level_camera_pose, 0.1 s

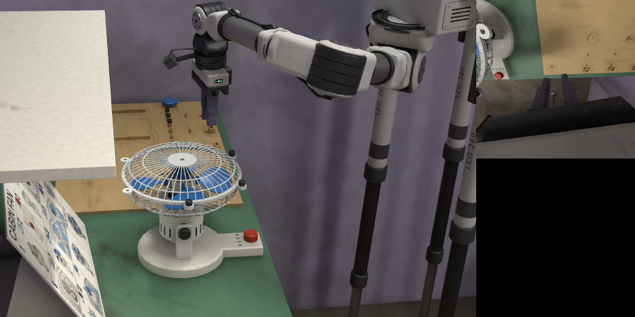R -35 727 1584, 1 100 0, -35 0 94, 24. Base. Camera 930, 2 46 89, 100 -4 0
R491682646501600500465500594024 B500500500

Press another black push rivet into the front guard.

R486687661501600500476500597024
